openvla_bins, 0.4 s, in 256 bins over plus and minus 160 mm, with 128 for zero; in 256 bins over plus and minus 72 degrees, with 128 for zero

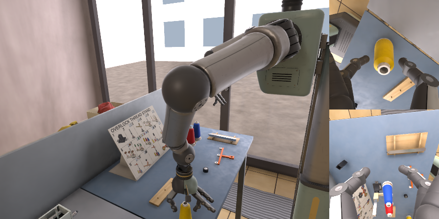R 304 -45 1467, 5 94 33, 85 13 -51, 56, tips 0 -38 145, 23 102 129, 0 36 146, -23 103 129. L 77 371 807, 5 94 33, -100 4 4, 58, tips 0 39 145, 23 -101 131, 0 -37 147, -23 -103 129. Base. Camera 701, -5 -94 -33

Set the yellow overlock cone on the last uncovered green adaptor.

128 128 128 128 128 128 115 128 128 128 128 128 128 128 128 128 128 128 128 128 128 128 128 128 128 96 128 124 128 128 128 128 128 132 128 128 128 128 128 128 128
